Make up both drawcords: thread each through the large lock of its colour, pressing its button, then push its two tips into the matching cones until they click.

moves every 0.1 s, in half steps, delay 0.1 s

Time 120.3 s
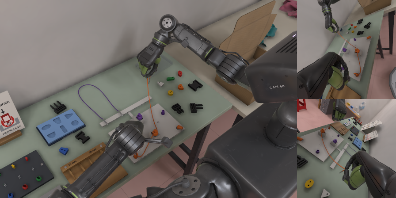C548 R519706465501600495429497430000t518539606i519551607m507545563r490543556l478541551e591669442 L506707383501600503496503400000t517460606i519448607m507456568r490458561l478460555e460665296

hold
Li501502499
hold
Lt501498499i500502499
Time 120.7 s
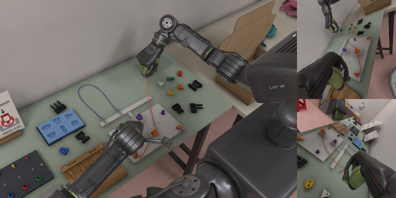C548 R519706465501600494429497430000t518539606i519551607m507545563r490543556l478541551e590669442 L506707383501600503496503400000t517460606i520448607m507456568r490458561l478460555e460665296

hold
hold
hold
R502498479 L507488503
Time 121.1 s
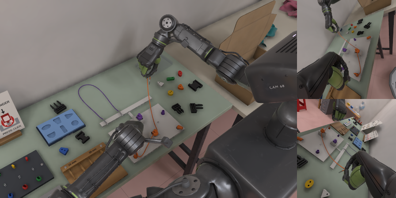C548 R519706465501600494429497430000t518539606i519551607m507545563r490543556l478541551e590669442 L506707383501600503496503400000t517460606i519448607m507456568r490458561l478460555e460665296

R502496460 L513478510t500500499i500499500m500500502r500501501l501500501
R504496445 L515474520500504500500t500505500i499494500r500500502l501501502
R504496436500500500500 L512476527500508500500t500509501i498490501m499499504r500500502l500501504
R503498432 L501486533498512499500i498490501r500500502l500501504
